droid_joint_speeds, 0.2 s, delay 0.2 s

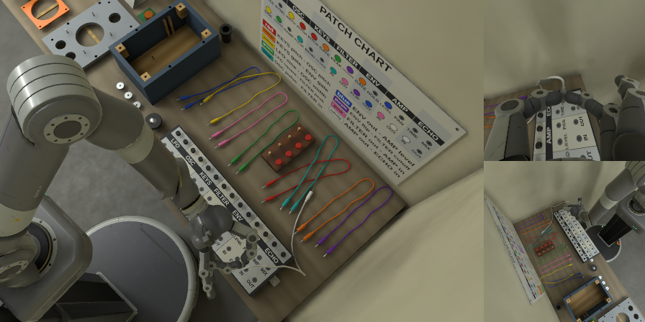R joints 10 39 -10 136 98 -62 122, 359 -362 159, -10 -86 -50, -91 28 -31, 3, tips 0 -16 158, 30 99 174, 0 10 161, -30 99 174. Torso joints 878. Base. Camera 311 -425 1184, 23 22 -95, 66 -75 -2

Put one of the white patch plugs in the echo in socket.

[-0.17, 0.57, -0.07, -0.23, 0.15, -0.32, -0.13, 1.00, 0.000, 0.005, -0.005, 0.000, -0.008, 0.003, 0.000, -0.008, -0.007, 0.000, -0.005, 0.002, 0.000, 0.000, 0.000, 0.00]
